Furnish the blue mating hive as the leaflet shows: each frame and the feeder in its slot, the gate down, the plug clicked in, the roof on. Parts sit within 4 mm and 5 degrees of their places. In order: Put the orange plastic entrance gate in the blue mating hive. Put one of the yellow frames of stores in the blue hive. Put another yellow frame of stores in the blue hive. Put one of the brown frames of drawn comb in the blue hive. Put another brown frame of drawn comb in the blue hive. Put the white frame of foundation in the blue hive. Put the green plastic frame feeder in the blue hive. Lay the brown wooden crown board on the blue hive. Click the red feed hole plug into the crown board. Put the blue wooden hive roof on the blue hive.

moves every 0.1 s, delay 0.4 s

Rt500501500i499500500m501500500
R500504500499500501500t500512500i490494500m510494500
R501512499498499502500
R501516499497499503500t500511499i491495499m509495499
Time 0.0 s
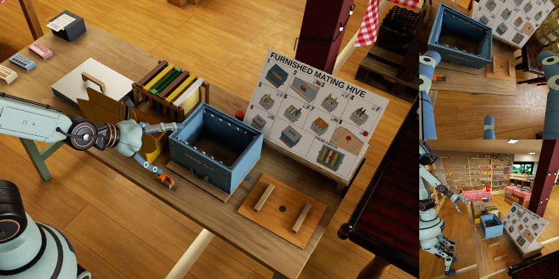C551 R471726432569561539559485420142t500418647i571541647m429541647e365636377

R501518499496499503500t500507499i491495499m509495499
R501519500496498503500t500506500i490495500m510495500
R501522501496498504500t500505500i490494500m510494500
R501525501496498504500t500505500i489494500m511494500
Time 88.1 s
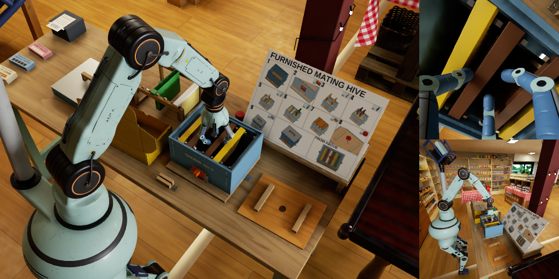C551 R510781482504600496415506552043t500464646i523513647m477513647e461656448

R499479533514498488500t500508501
R498485539515498489500t500501500i499499500m502499500
R494489544514499491500t500501501i502501501m498501501
R488493547512499494500t500501500i499500500m500499500
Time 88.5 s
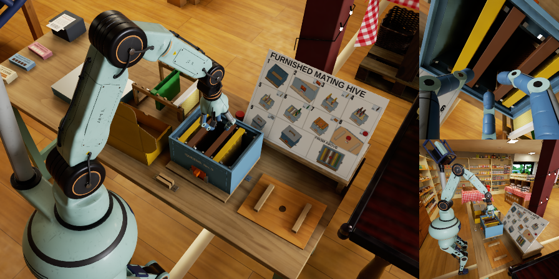C551 R511767490518598511415510552030t500470645i517510644m483510645e451648441

R482496549509498498500t500506499i495498498m504497498
R478500550505498502500t500502500i501501501m499501501
R474503548501498506500t500504499i496498499m504498499
R471506544495499509500t500500501i505502502m496503502
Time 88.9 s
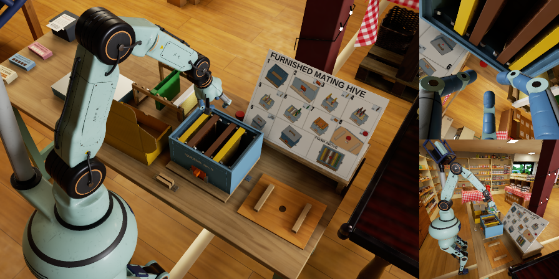C551 R509761509531590531416511552033t500471647i519511646m481511646e446647443

R470509538490499511500
R471513531487499512500t500500501i504502501
R474517524485500512500
R477524518485500511500
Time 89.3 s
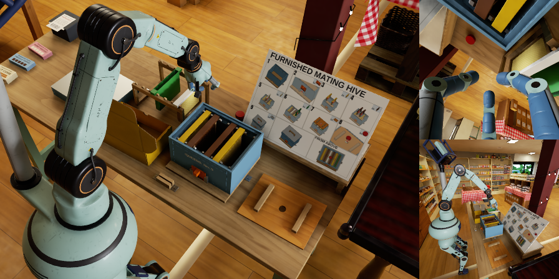C551 R497762529523592532414504551027t500476646i517510646m483510646e446651452

R482530513487499509500
R490531508490499506500
R496529503494500503500
R500525500
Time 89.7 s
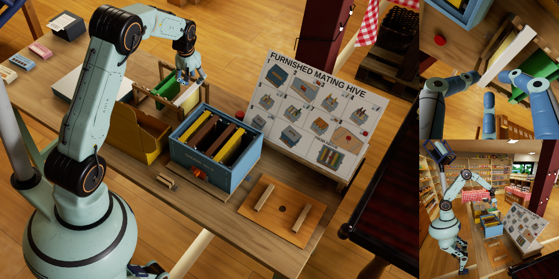C551 R485770540507599510413501550033t500475647i521512647m479512647e449663467

R501517500500500501500
R500508499
hold
R500500500
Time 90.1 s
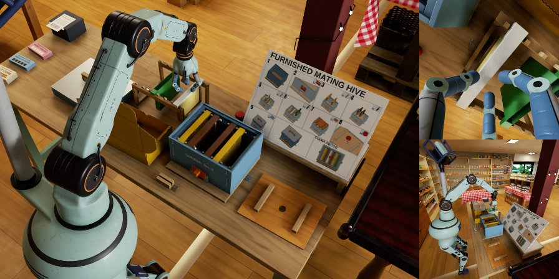C551 R482782542501600500413501550033t500476647i521512647m479512647e451673476

hold
Ri496497500m505497500
hold
hold
Ri495496500m505497500
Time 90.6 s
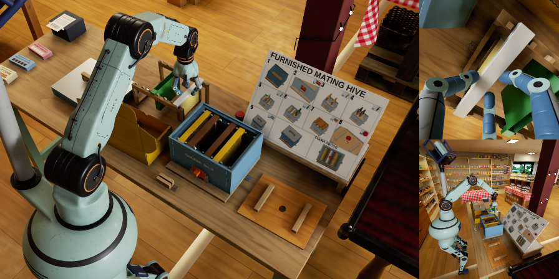C551 R482784542500600500413500550033t500475647i521513647m479512647e452674477

Ri495496500m505497500
Ri495496499m505497499
Ri494495499m500500499
Ri494495499m499500499
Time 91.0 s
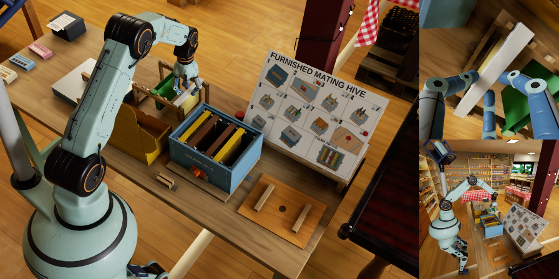C551 R482784542500600500413500550028t500475647i518511647m484510647e452674477

Ri494495499
Ri494494499
Ri493494498
Ri493493498
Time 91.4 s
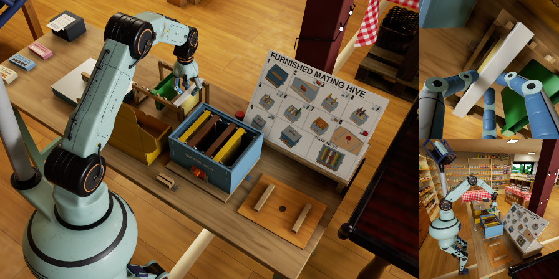C551 R482784542500600500413500550024t500474647i514510648m486509647e452674477

Ri493493498
Rt500504499i495494497m502498499
Rt500509497i490491493m508495496
Rt500514495i485488489m513492493
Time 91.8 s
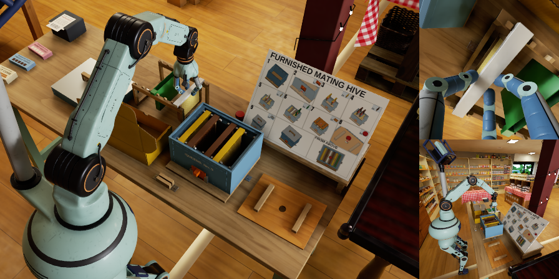C551 R482784542500600500413500550022t500474647i510509649m486509646e452674477

Rt500515494i485487488m513492492
Rt500515494i489487491m510492494
Ri491487493m508492495
Ri492487493
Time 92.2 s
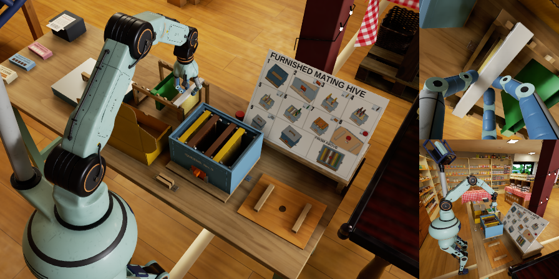C551 R482784542500600500413500550016t500474647i504508646m490507645e452674477

hold
R500497500
R500489500
R500477500
